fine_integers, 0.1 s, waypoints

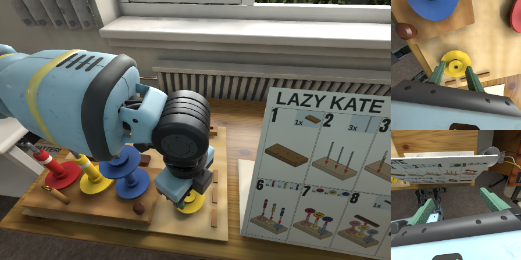R 320 -418 342, 0 0 -100, 0 -100 0, 110. L 396 4 45, 0 0 -100, 77 -63 0, 48. Base. Head -3 46. Camera 242 -4 406, 69 -3 -72, -5 -100 0
32007,-41766,34237,31413,9,9,11000,39643,383,4525,-28375,-13462,35,4830,0,0,0,-485,8072

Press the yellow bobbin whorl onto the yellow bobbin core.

32005,-41771,34239,31413,6,13,11000,39643,383,3925,-28450,-13456,-1,4830,13,-25,2,-492,8065
